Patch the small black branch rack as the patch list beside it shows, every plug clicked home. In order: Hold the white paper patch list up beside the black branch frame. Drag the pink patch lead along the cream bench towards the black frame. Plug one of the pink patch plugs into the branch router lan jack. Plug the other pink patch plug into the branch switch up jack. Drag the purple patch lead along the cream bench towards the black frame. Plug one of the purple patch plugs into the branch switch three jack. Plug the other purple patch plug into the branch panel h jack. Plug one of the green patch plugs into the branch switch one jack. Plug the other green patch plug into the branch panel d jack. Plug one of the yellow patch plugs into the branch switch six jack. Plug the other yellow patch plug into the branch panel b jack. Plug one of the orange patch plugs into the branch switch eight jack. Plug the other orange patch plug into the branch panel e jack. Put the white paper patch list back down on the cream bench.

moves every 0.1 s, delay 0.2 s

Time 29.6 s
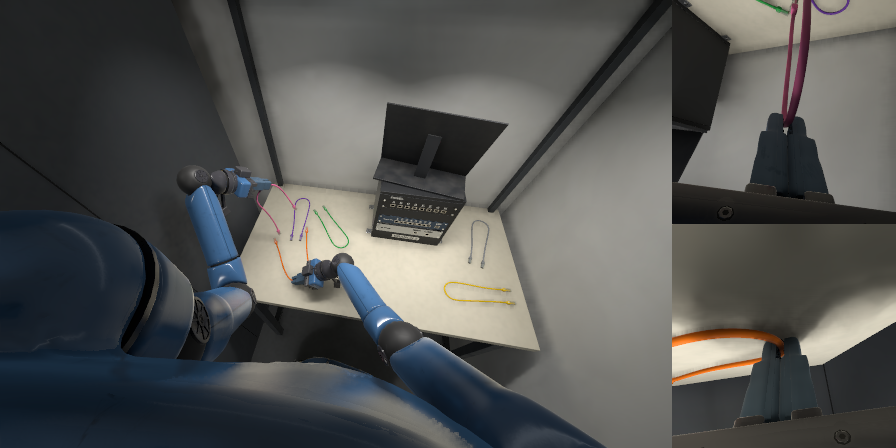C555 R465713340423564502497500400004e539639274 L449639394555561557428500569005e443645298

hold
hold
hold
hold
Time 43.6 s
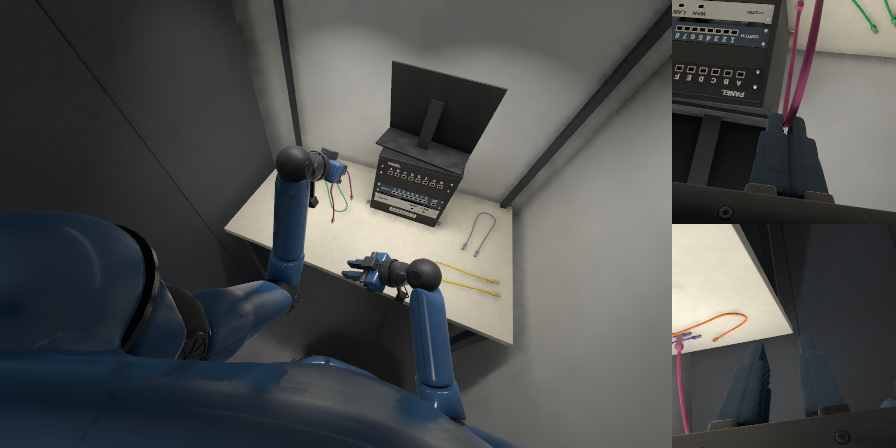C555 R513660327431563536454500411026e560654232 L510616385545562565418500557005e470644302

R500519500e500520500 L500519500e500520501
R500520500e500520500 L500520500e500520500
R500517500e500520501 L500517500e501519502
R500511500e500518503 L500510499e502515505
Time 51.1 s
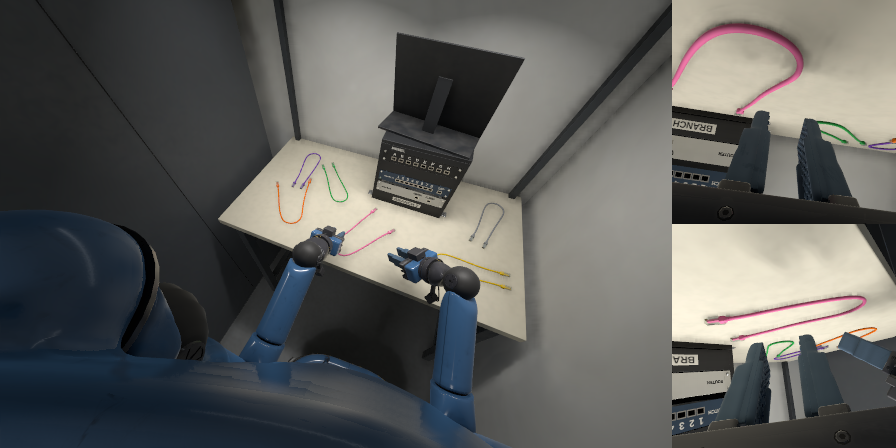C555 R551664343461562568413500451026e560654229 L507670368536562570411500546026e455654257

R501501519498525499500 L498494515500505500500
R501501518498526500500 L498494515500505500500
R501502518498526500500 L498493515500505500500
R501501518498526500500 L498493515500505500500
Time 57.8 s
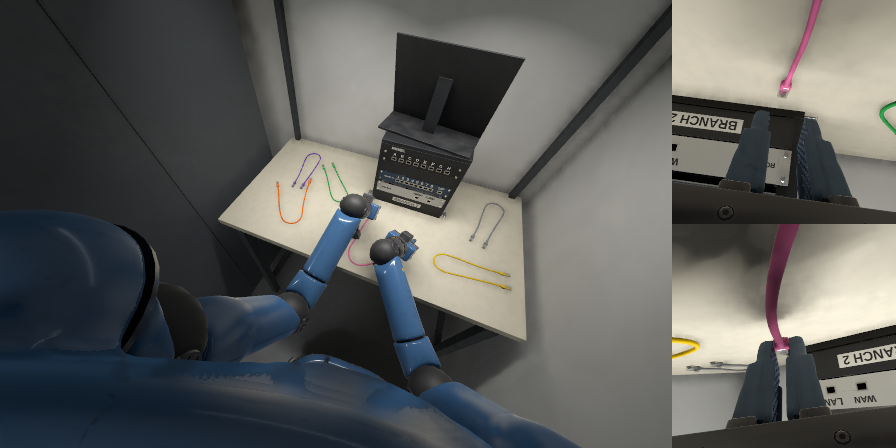C555 R571677362557562554431500572011e554650253 L538670393535572560414500551022e476647292

L510523518508503496500
L507520514506502496500
L504514508504501498500
L502508503
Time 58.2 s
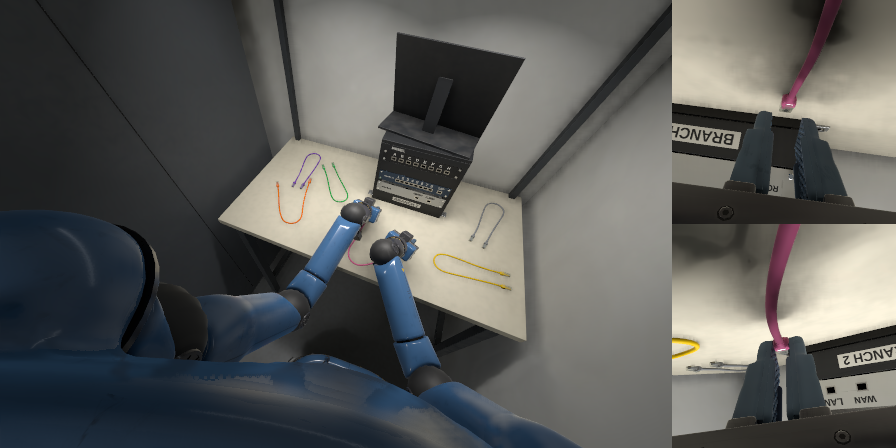C555 R571677362557562554431500572011e554650252 L543680401542563566416500554022e477646294

hold
hold
L500500500500500499490
hold
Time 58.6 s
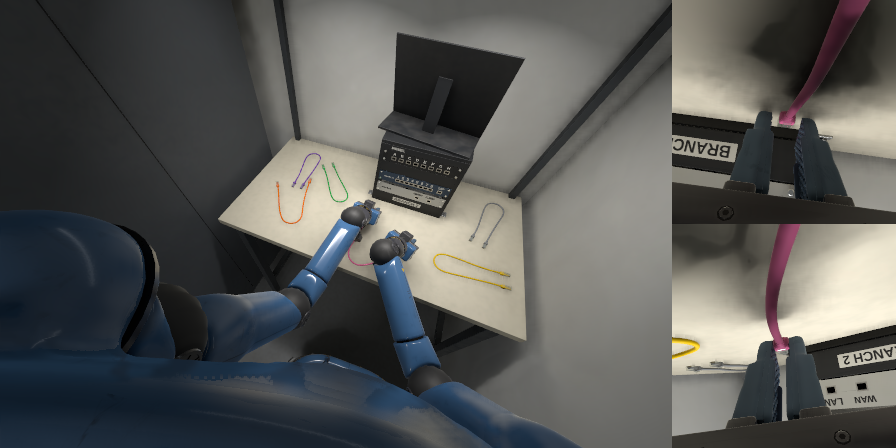C555 R571677362557562554431500572011e554650253 L543682402542562567416499554022e477646294

hold
hold
L500500499500500500497
L500501499
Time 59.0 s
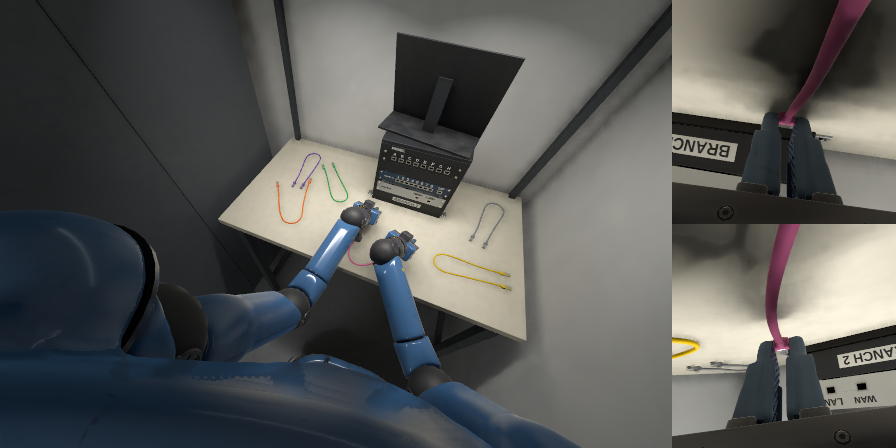C555 R571677362557562554431500572011e554650253 L543682402543561566416500554012e477646294

L500503500500500500494
L500503500499500501494
L500503500499500501494
L500503500497500502500
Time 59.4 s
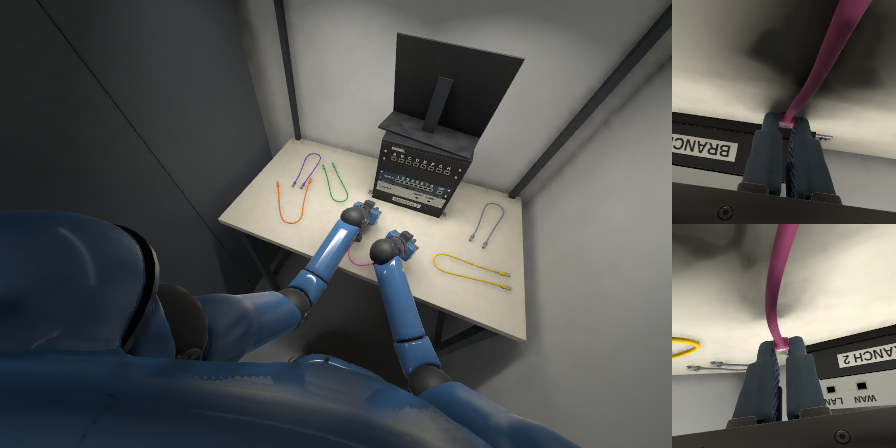C555 R571677362557561554431500572011e554650253 L543682402542561567416500554011e477646295

L500503500495500503500
hold
hold
R500493500 L500496500
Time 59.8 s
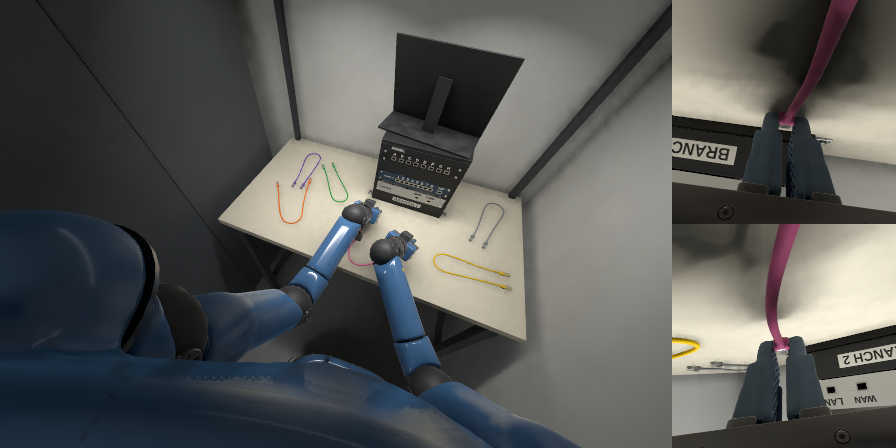C555 R571677362557562554431500572011e554650253 L543682402541565564416500554011e478645296

R501487501500499500500 L500489500
R504481505501496500500 L501475499
R508478510501493499500 L501464497
R512480517502489499500 L501456495
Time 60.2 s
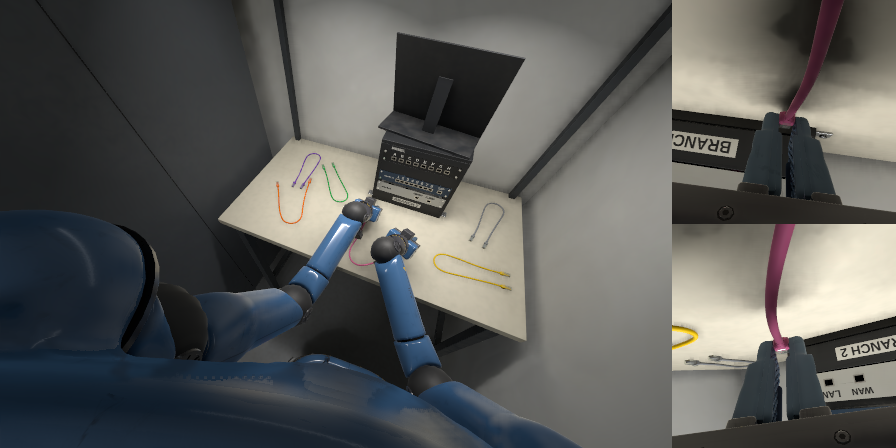C555 R572672363556561556429500570011e555650253 L543677401541565564416500554011e478645296

R516484523503485499500 L501453493501500500500
R518487525504482499500 L502452493501500499500
R518488526504481499500 L503452494
R518488525504482499500 L503452493501499499500
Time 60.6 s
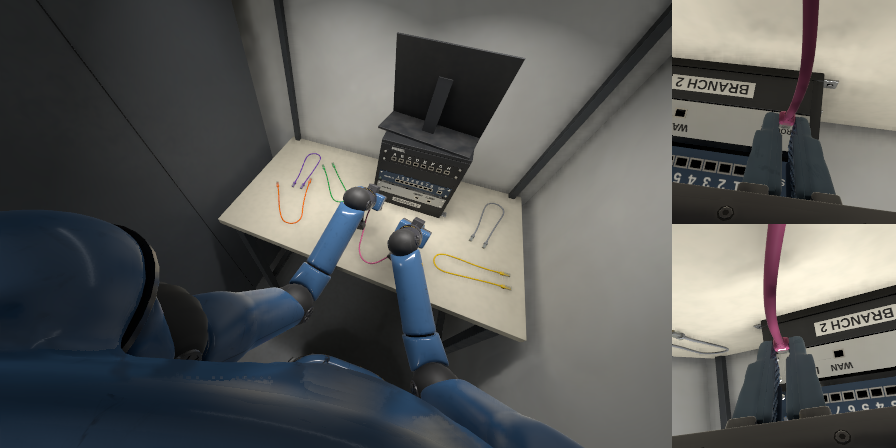C555 R578664372543558569416499554011e558650254 L544656399541564564416500554011e479644297

R517488523504483499500 L502455493
R513489518503487499500 L501465495
R509493512502492499500 L501476497
R504497506501496500500 L501488499
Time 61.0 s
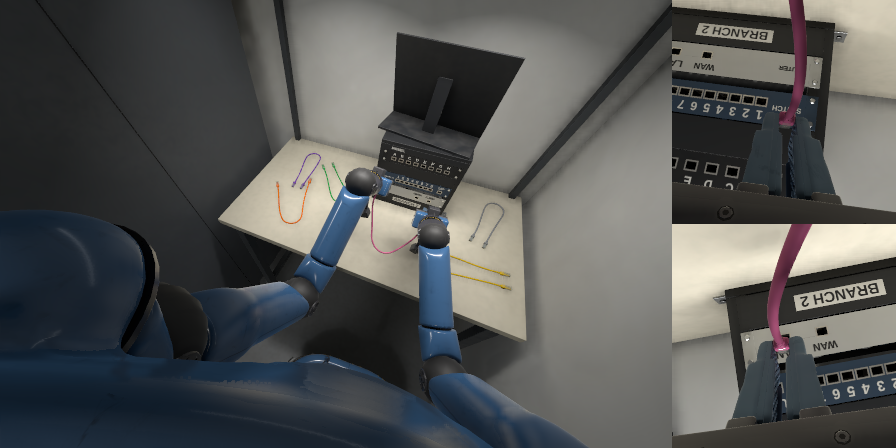C555 R585659382525554581405498531011e563649258 L545637396541564565415500553011e483641301

hold
hold
L499500499
hold
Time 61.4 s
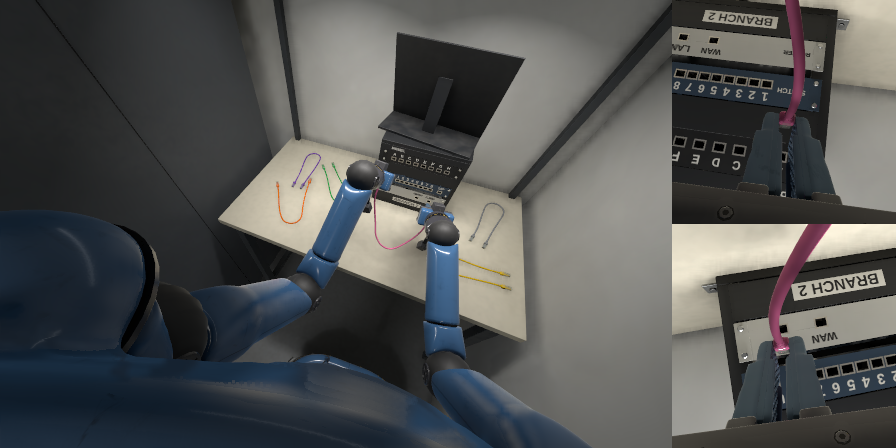C555 R587659384522553582404497528011e564648259 L545634396541564565415500553011e484641302

hold
R501506507502493499500
R503513515505487497500
R504514516506487497500
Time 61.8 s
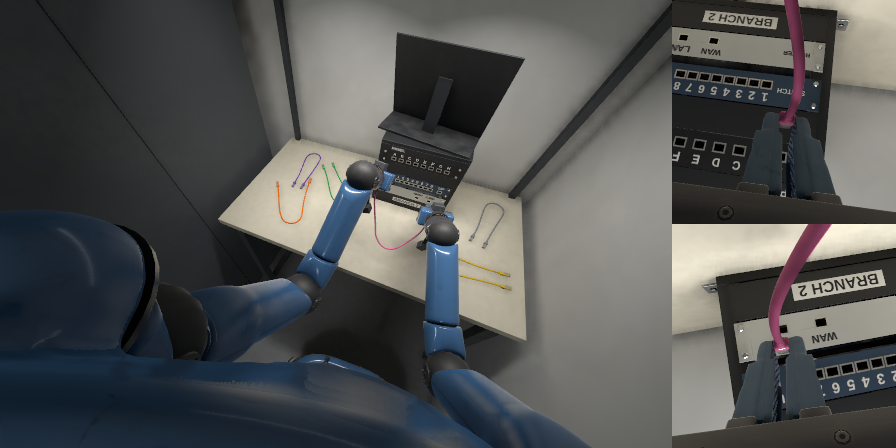C555 R587661386517551585402498521011e565648260 L545634396541563565415500553011e484641301

R504511514506489498500
R504507511
R504503508
R503500507
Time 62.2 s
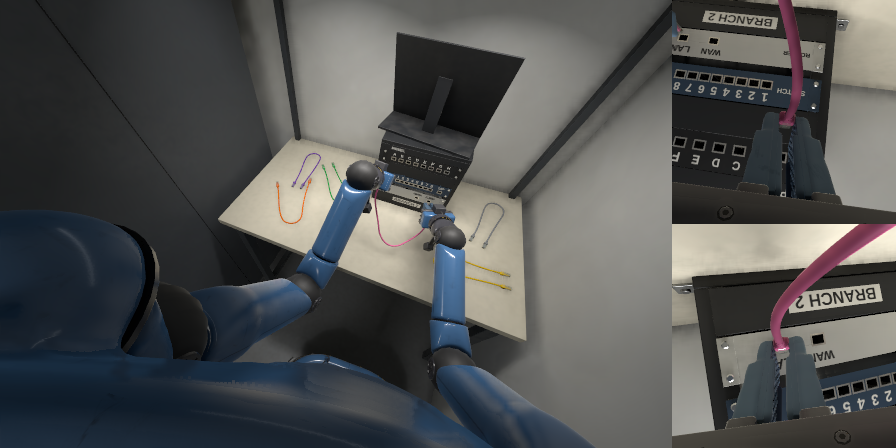C555 R588665392507545589400500508011e567647262 L545634396541564565415500553011e483641301

R503499507
R503499505
R502500503
R503500502
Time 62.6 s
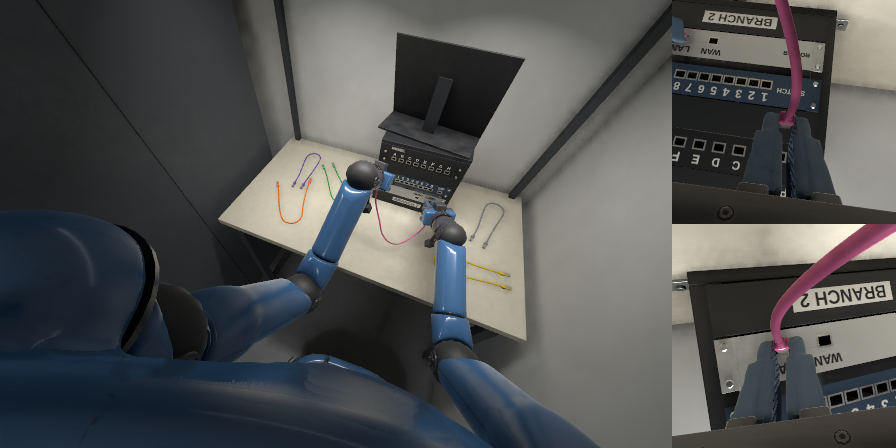C555 R590665395507545589400499508011e568646265 L545634396541563565415500553011e484641302

R504501501
R504502501500500500500
R504502500497500500500
R504501501492501502500
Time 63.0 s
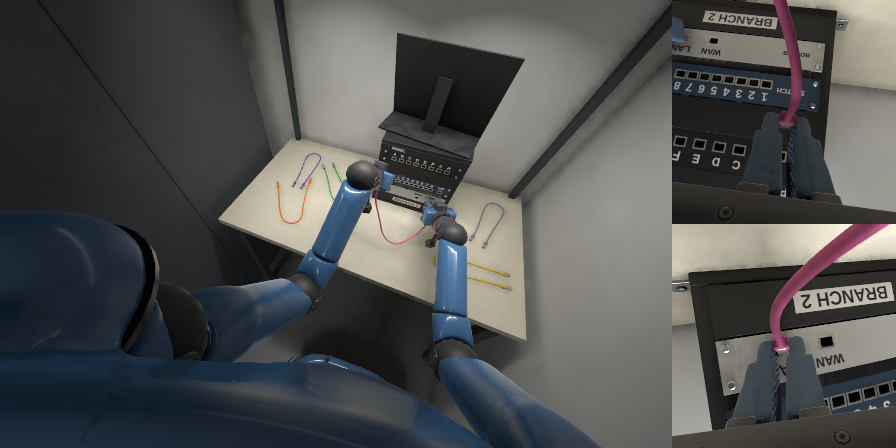C555 R591665395506545589400499507011e569646265 L545634396541563565415500553011e484641302

R503499502487503504500
R503498503485504504500
R503497503485505503500
R503497503489508499500
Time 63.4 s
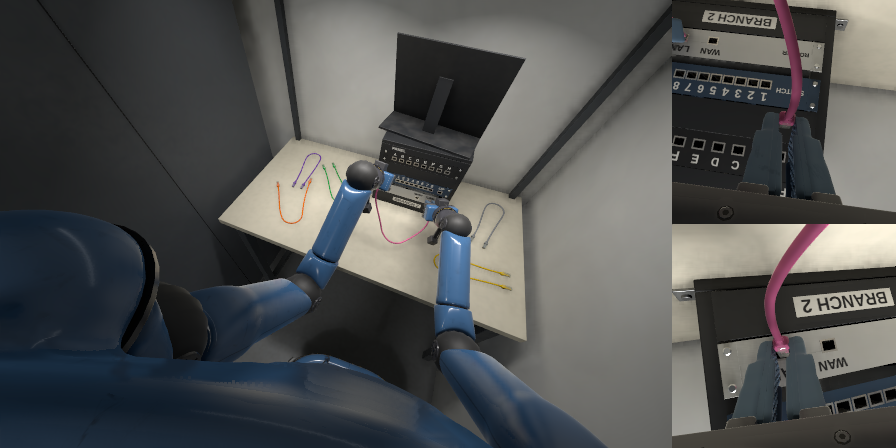C555 R591665395505561579401496510011e570642271 L545634396541563565415500553011e484641302

R501498504494510496500
R499498504498510494500
R499499503500508495500
R499499503503506499500
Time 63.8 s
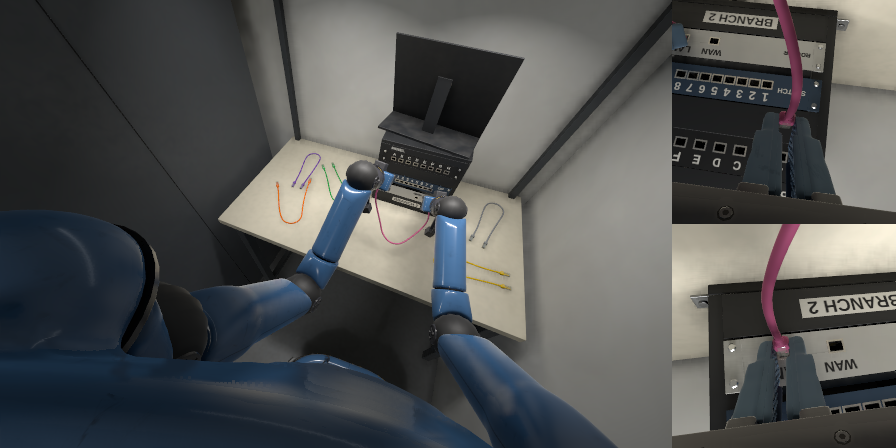C555 R591665396520569569403503525011e568639277 L545634396541563565415500553011e484641302

R499499503505505502500
R499499502
R499499502501500501500
R499499501501500501500
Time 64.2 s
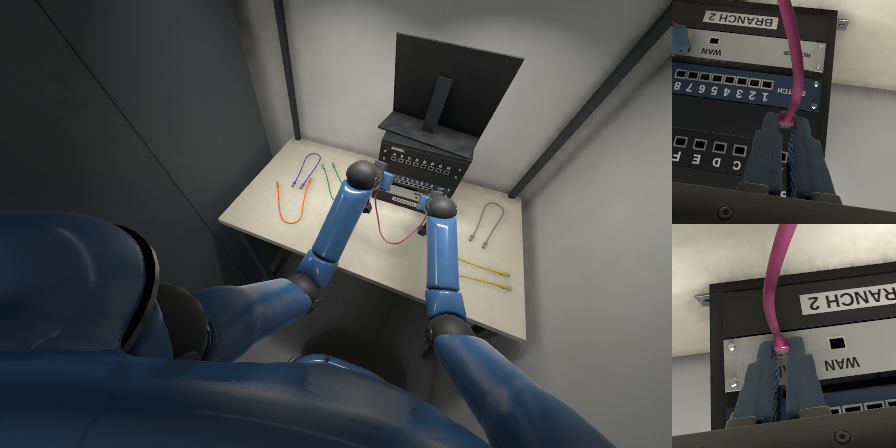C555 R591665396523567571405501531011e566640277 L545634396541564565415500553011e483641302

hold
hold
R498498502508499497500
R498497502516499493500
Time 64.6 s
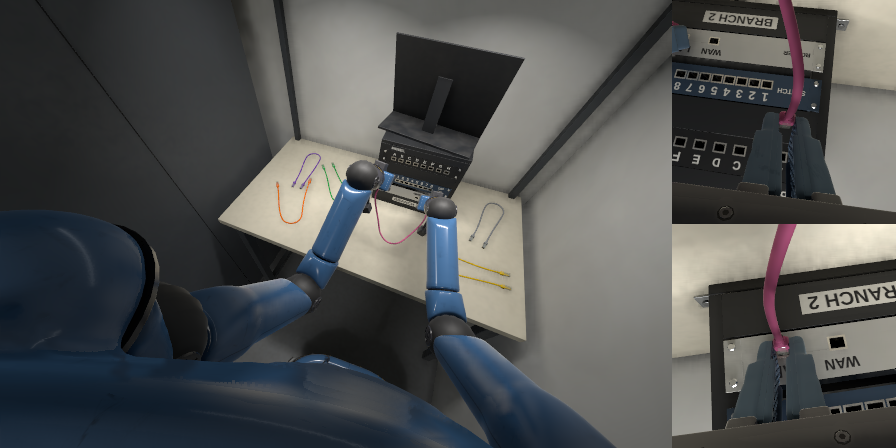C555 R591665396523566571405500531011e566640276 L545634396541564565415500553011e484641301

R499496501519500492500
R499495501520500492500
R499495500520499492500
R499496500519499492500
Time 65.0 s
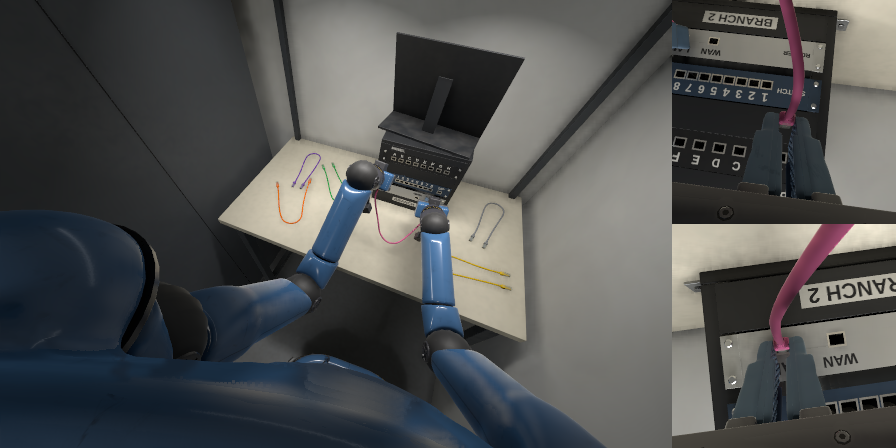C555 R591664396530539587405503532011e564645267 L545635395541564565415500553011e483641301

R499496500516500493500
R500496500513500495500
R499497501509499496500
R499499503503499498500
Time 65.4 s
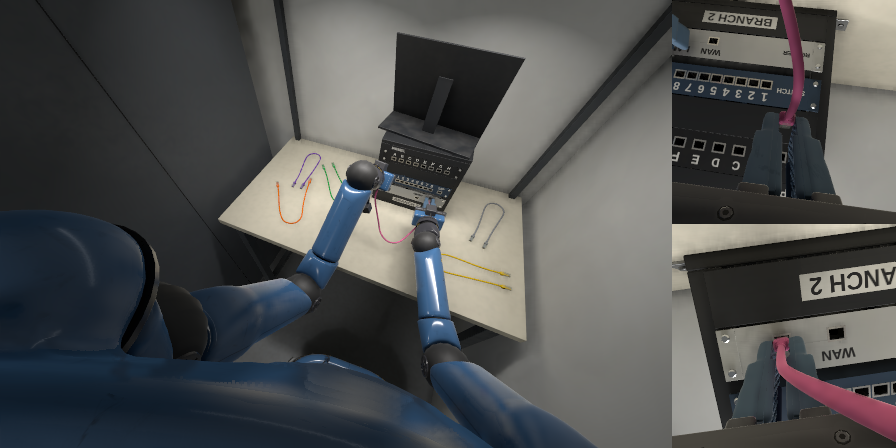C555 R591664396533518593405504532011e563647263 L545634396541564565415500553011e484641301

R500499505
R501499506
R502499506500500500500
L500501502500500500500
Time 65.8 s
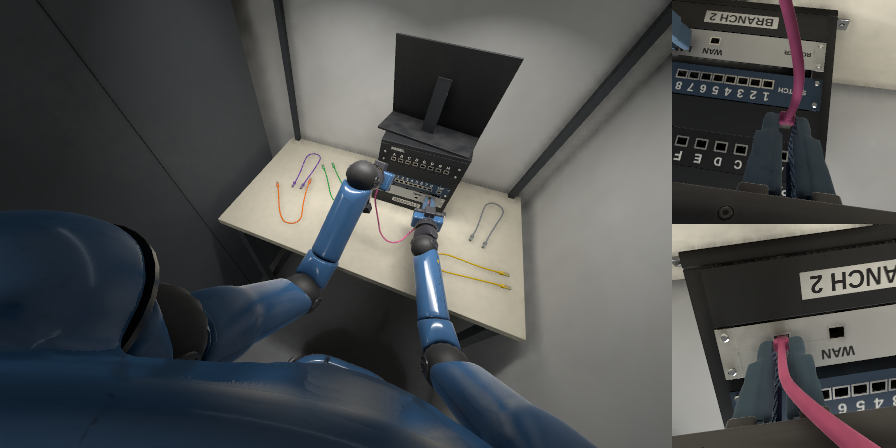C554 R591664398532516593405505532011e564647264 L545634396541563566415500553011e484641302

hold
hold
hold
R500500501
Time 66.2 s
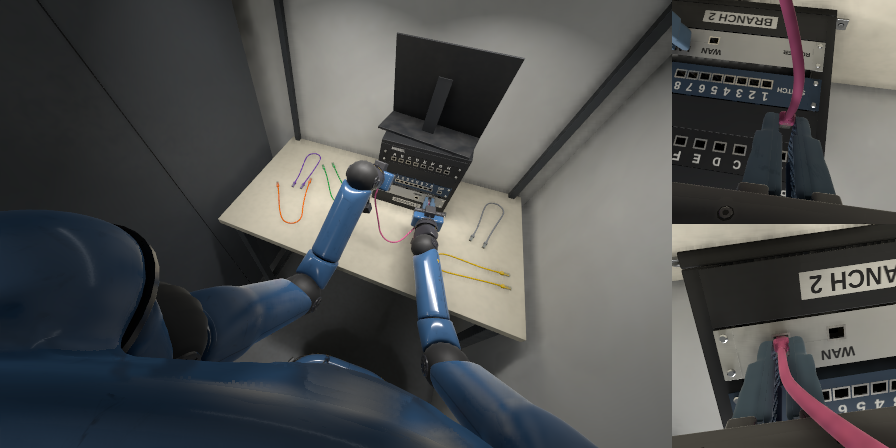C555 R591664398533516593405505532011e564647264 L545634396541563566415500553011e484641302

R498499497
R497499496
hold
hold
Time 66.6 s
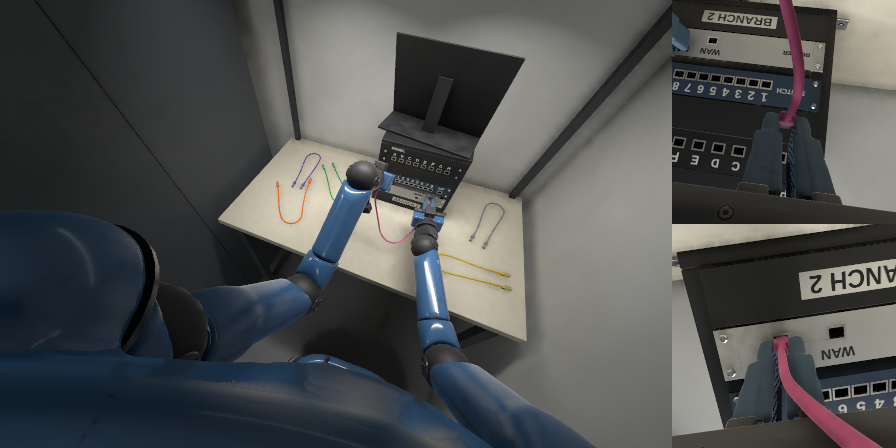C555 R590664396533516593405505532011e563647261 L545635395541564565415500553011e483641300

R499499498500499500510
R499499499500499500507
R499498497499500501500
R497497492498500503513
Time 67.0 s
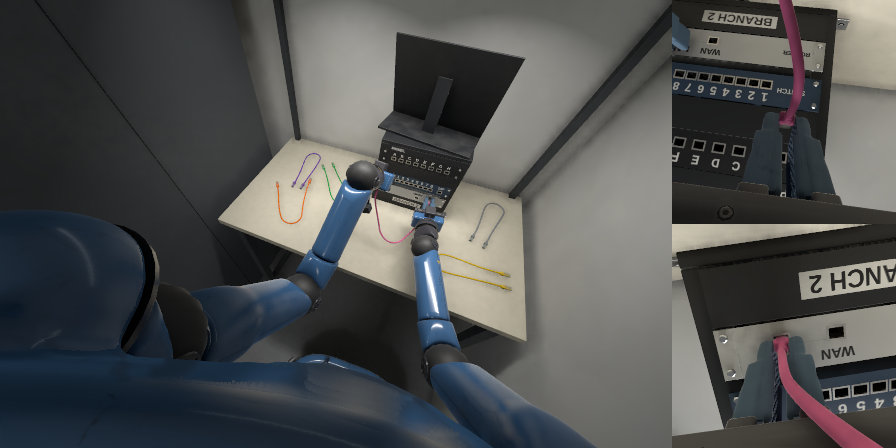C555 R591664397532515593405504532011e563647262 L545634395541563566415500553011e483641301

R495495486493500505500
R494490482489500506508
R492482479486500506500 L501500500
R491475477484500506500 L502500499
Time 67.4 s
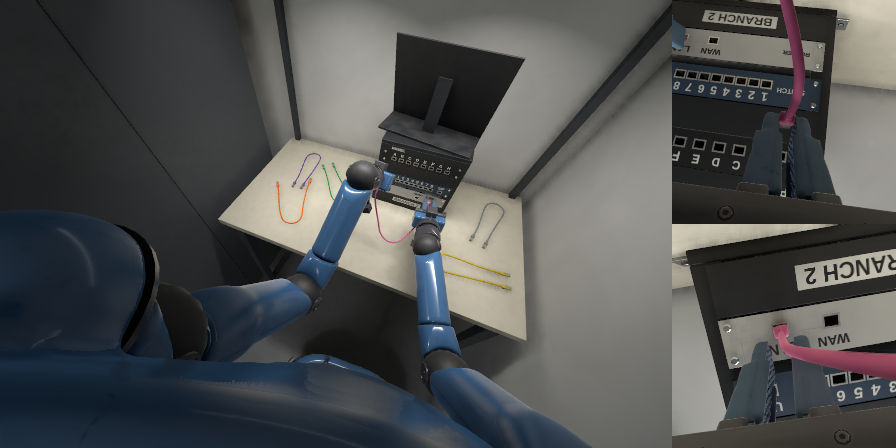C555 R588660390531529591405501532026e563649258 L545634396541563566415500553011e484641301

R499478476486499505500 L511502497501500499500
R511488474488498504500 L523505493
R526502473491498503500 L537508489502500499500
R536513472493498502500 L547509487503500497500
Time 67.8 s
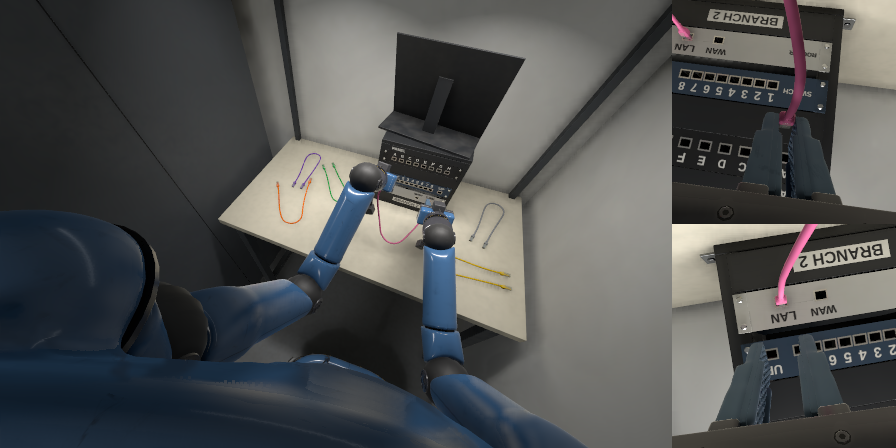C555 R589652381527547584405500530026e564649256 L550636394542563566415500553011e486641300

R540518472494498502500 L551511485503500497500
R540519472495497502500 L551511485503500497500
R538518472495497501500 L550510485503500497500
R536518473494497501500 L548510486503500497500
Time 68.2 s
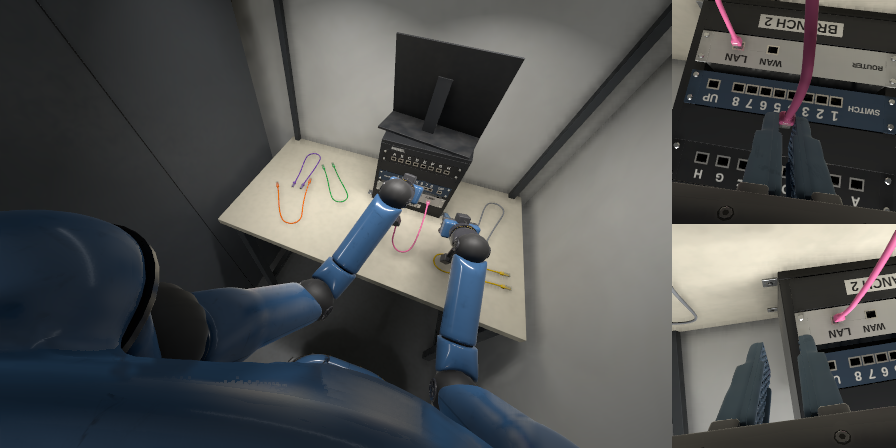C555 R607660367521556580403500525026e567651249 L575641387544557569415502553011e493639297

R530514479496498501500 L538508489503500497500
R521510485497499500500 L526506492
R511505492498499500500 L514502495
R503501497
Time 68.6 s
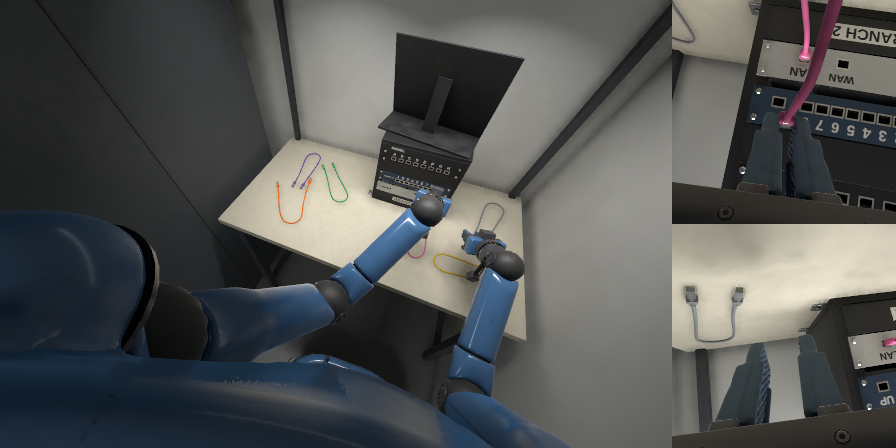C555 R619666358517561577402500522026e570651246 L590645383546553571415502553011e501636295

hold
R499500500
hold
L500500500
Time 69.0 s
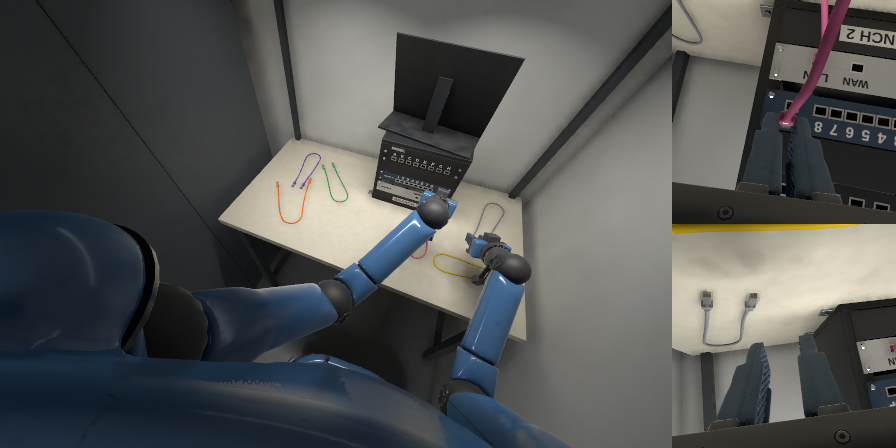C555 R619666358517561577402500522026e570651246 L590644383546554571415502553011e502635295

L501503503502501499500
L503508509505503497500
L504512513507505495500
L504513514507506495500
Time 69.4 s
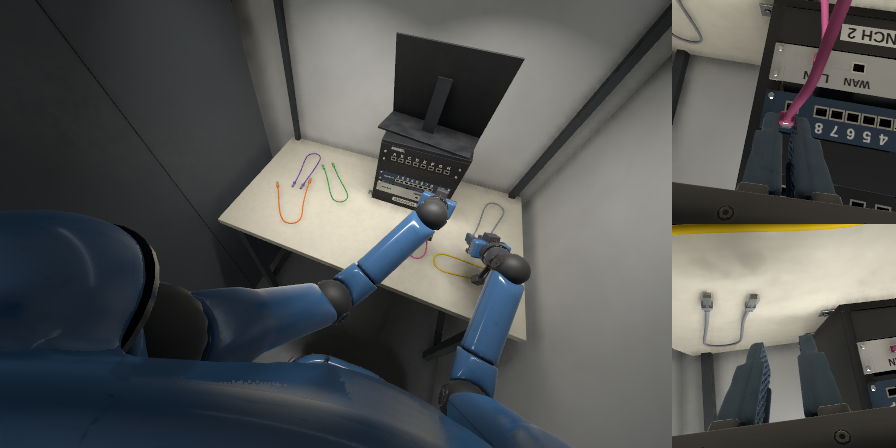C555 R619666358517561577402500522026e570651246 L591647385549549572417502555011e501636295

L504511512506505496500
L504506509
L504502508
L503500508
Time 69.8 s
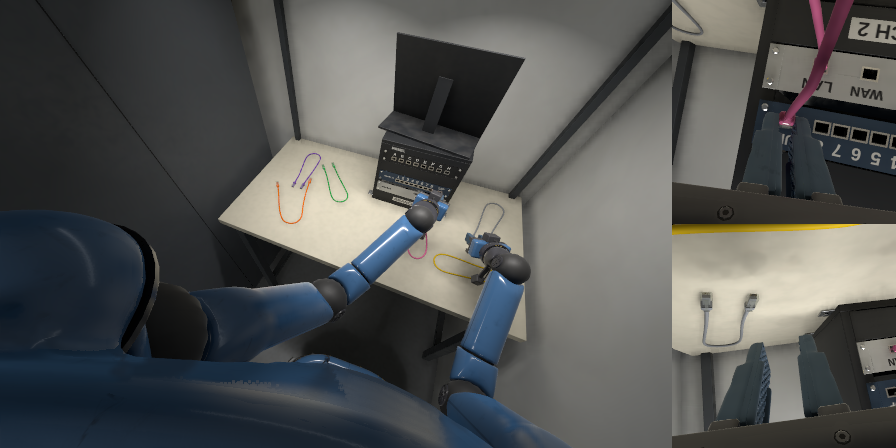C555 R619666358517561577402500522026e570651246 L593651390556541572420502560011e499636297

L503499507
L502499504
L500500503
L499500503
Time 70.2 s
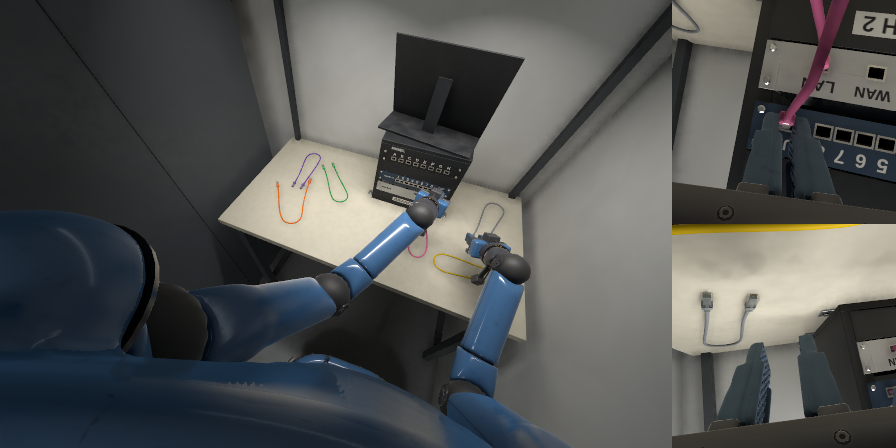C555 R619666358517561577402500522026e570651246 L594651393555542572420502560011e501634299

L498501504
L497501504
L497501504497499502500
L498501504491498505500
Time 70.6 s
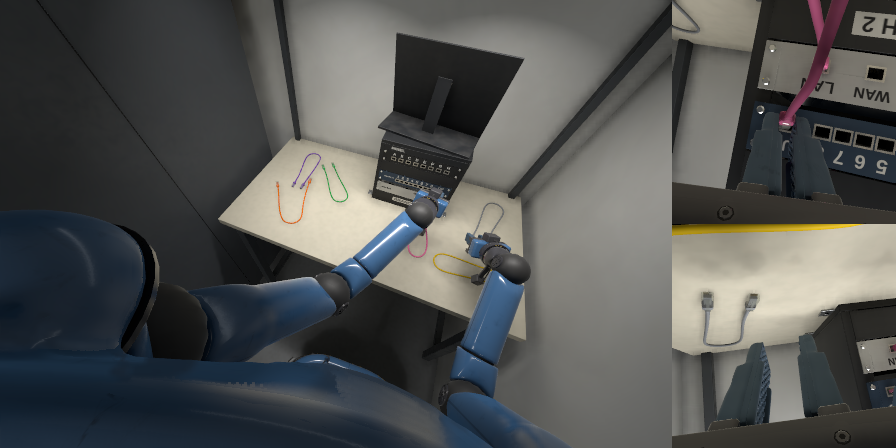C555 R619666358517561577402500522026e570651246 L594651393556541572421502561011e500634299

L499499505487497507500
L500498505486496509500
L500498505489494509500
L501498504495492508500
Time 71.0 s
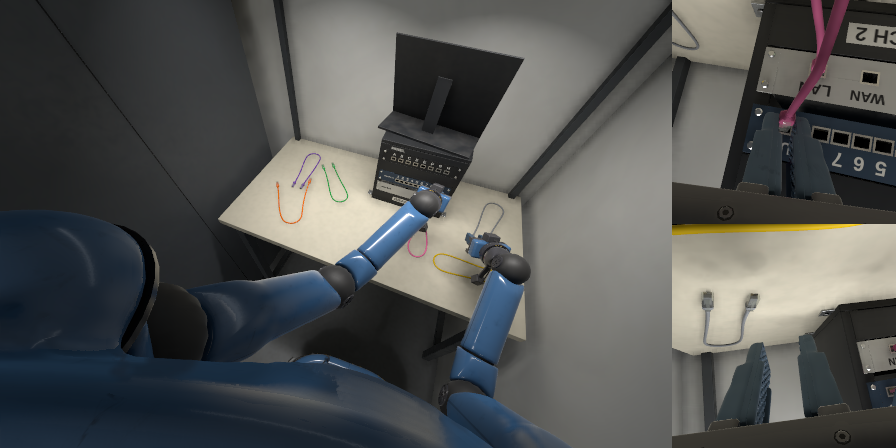C555 R619666358517561577402500522026e570651246 L594651394547562563418504557011e506628304

L501499504500491507500
L502499504503490506500
L503499503504491502500
L502499501503493497500
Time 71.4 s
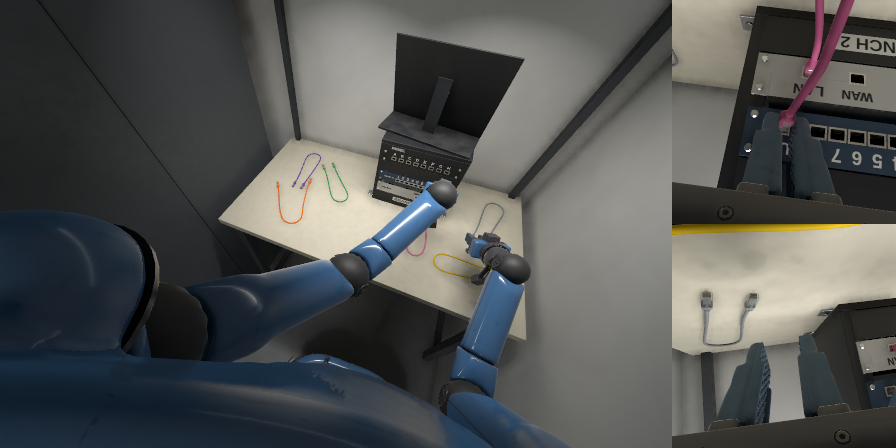C555 R619666358517561577402500522026e570651246 L595651394533566567411497546011e513621306

L502499501502496495500
hold
hold
L501498500507500496500
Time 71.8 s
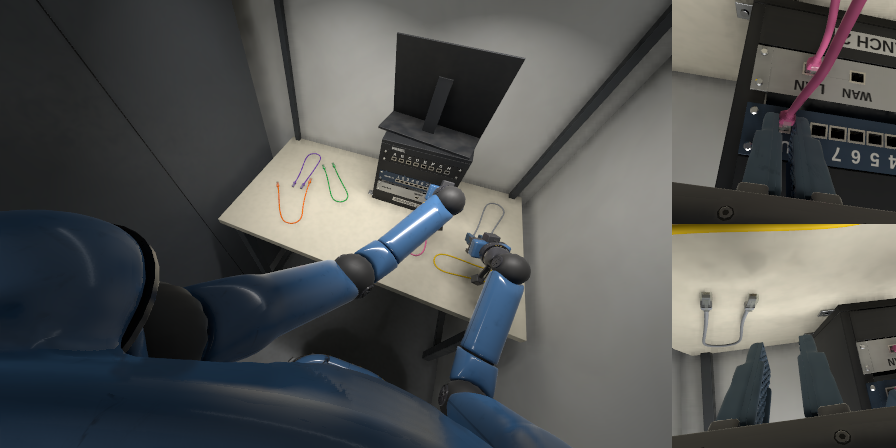C555 R619666358517561577402500522026e570651246 L595651394530563571408499540011e514621304

L501497500515500492500
L501496500519500491500
L501496500519500492500
L500496500519500492500
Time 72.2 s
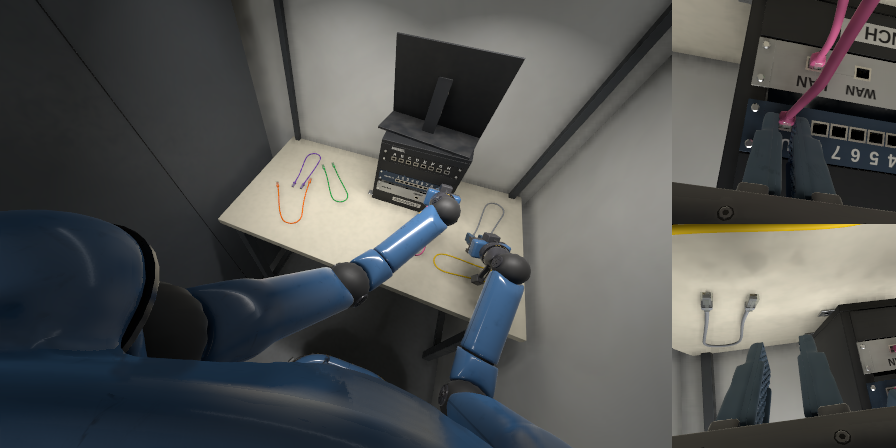C555 R619666358517561577402500522026e570651246 L595650394535546582408500539011e510627300

L500497500518501492500
L500497500517500492500
L500498500515500494500
L502499501
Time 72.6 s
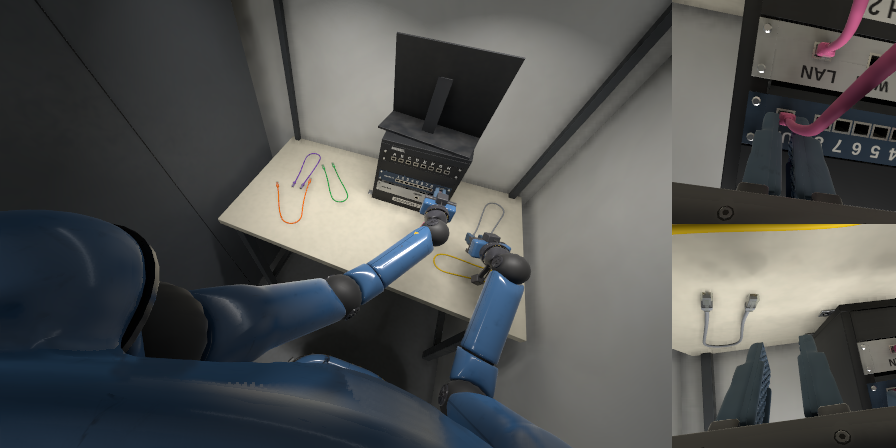C555 R619666358517561577402500522026e570651246 L595650394539515591408500539011e507631296

L502499503501500499500
L502500505
L502500505
hold
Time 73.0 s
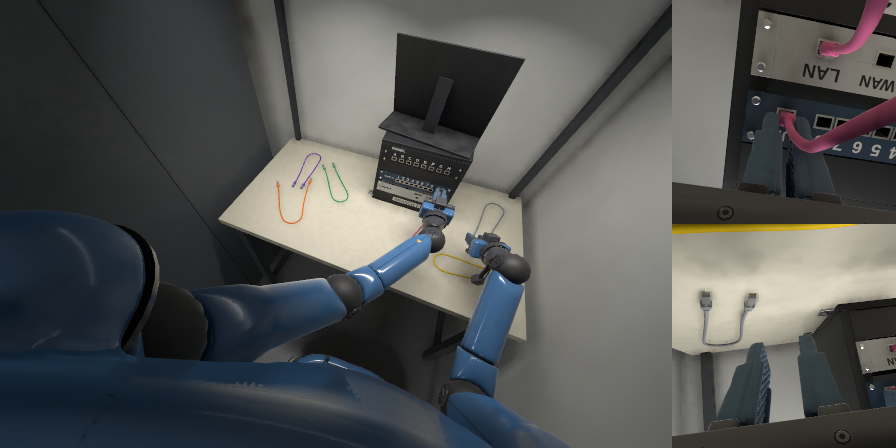C555 R619666358517561577402500522026e571651246 L596650395539512591408500540011e508631297

hold
hold
L500500500
L498500496
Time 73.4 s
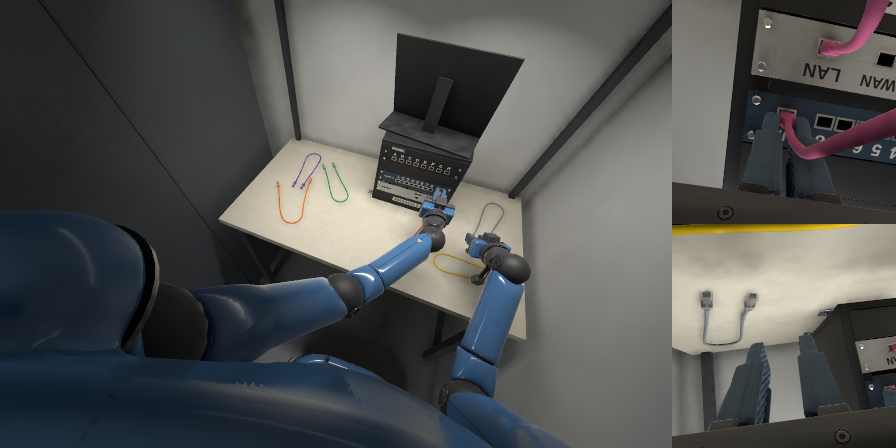C555 R619666358517561577402500522026e571651247 L596650395539512591408500539011e508630297

hold
L499500496
hold
hold
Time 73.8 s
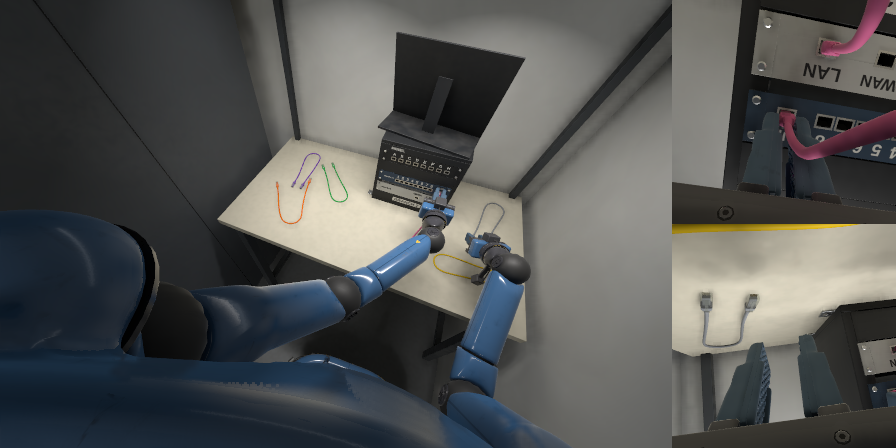C555 R619666358517561577402500522026e570651246 L595650394539511591408500540011e507631295

L500500498499500501510
L500500499499500501507
L499500497499501500500
L497498494498500501513
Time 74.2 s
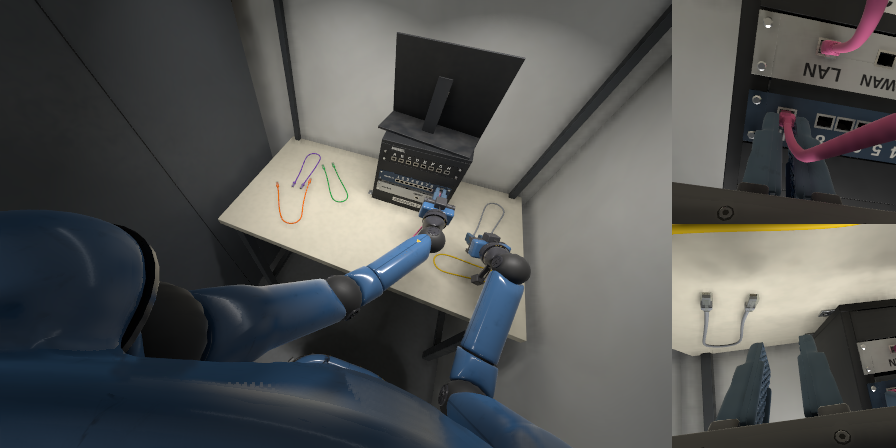C555 R619666358517561577402500522026e570651246 L596649395539512591408500540011e507631296

L494495488494500503500
L491491484489500504500
L491485481486500506500
L492479480484500507500
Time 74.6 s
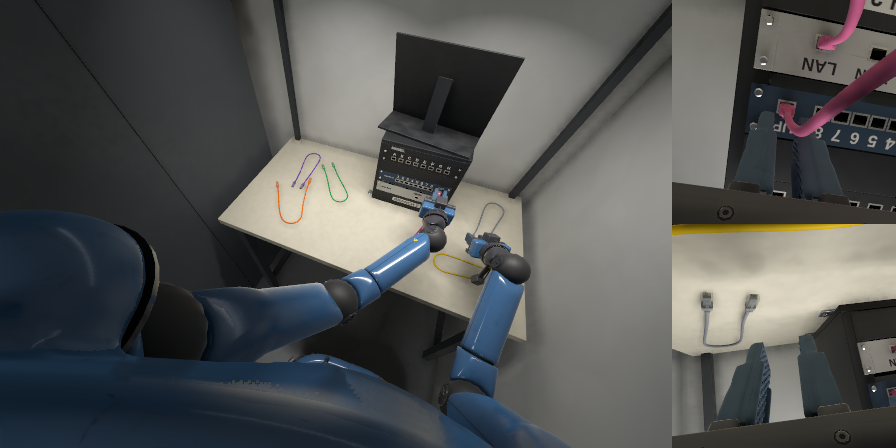C555 R619666358517561577402500522026e570651246 L593646390538525589408500540024e504635294

L493473480484500507500
L493468481486500506500
L492464482489500505500
L492463484491499505503
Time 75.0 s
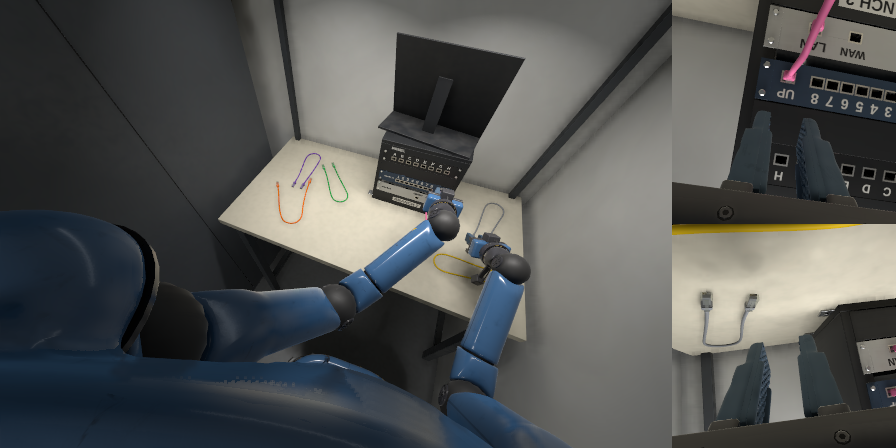C555 R619666358517561577402500522026e570651246 L590636381536545582408500540024e505634292

L494471488493499504500
L496481493495499502500
L498490497
hold
